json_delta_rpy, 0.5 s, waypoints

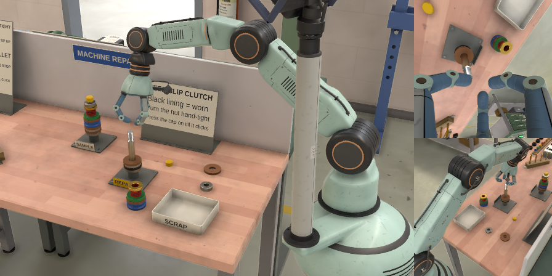R 493 395 214, -18 26 -95, -51 80 32, 26, tips 0 -28 133, 15 9 133, -15 9 133. Base. Camera -838 962 1000, 73 -46 -50, -52 -85 1

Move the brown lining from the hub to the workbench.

{"arm": {"position": {"x": 37.2, "y": -17.9, "z": -18.8}, "rotation": {"roll": 4.1, "pitch": 2.0, "yaw": 4.2}, "grip": 0.11, "thumb": {"thumb_x": 0.0, "thumb_y": 9.8, "thumb_z": 0.0}, "index": {"index_x": -1.9, "index_y": -0.8, "index_z": 0.2}, "middle": {"middle_x": 2.1, "middle_y": -0.7, "middle_z": 0.2}}, "base": {"forward": 0.1, "left": 0.0, "turn_left": 0.0}}
